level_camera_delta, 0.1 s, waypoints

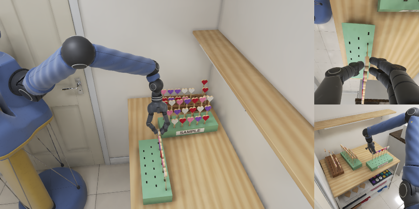R 10 894 919, 5 95 -32, 99 -1 13, 12, tips 0 -18 177, 15 16 179, -15 17 178. Base. Camera 1119, 0 61 79, 100 0 0

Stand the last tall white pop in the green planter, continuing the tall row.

R500474499499500500509t500495500i500506500m500503500 B500500500
